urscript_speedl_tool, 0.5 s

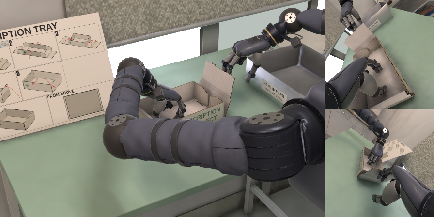R 214 781 1390, -27 96 -5, -94 -27 -18, 48, tips 15 16 125, 24 78 125, 6 79 125, -10 40 66, -22 39 60. L 4 864 1276, 0 100 0, -83 1 -56, 48, tips 15 -16 124, 24 -79 125, 7 -79 125, -10 -40 66, -21 -39 60. Base. Camera 882, -1 54 84, 100 1 0

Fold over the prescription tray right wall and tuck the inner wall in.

speedl(in_tool([0.031, 0.123, 0.027, 0.06, 0.15, -0.54]), a=5) # right
rq_move(111) # right
set_thumb([0.000, -0.005, 0.000]) # right
set_index([0.000, 0.002, 0.000]) # right
set_middle([0.002, 0.005, 0.000]) # right
set_ring([0.000, 0.000, 0.000]) # right
set_little([0.000, 0.000, 0.000]) # right
speedl(in_tool([0.000, 0.000, 0.000, 0.00, 0.00, 0.00]), a=5) # left
rq_move(167) # left
set_thumb([0.000, 0.003, 0.000]) # left
set_index([0.000, 0.000, 0.000]) # left
set_middle([0.000, 0.000, 0.000]) # left
set_ring([0.000, 0.000, 0.000]) # left
set_little([0.000, 0.000, 0.000]) # left
set_base([0.000, 0.000, 0.000])
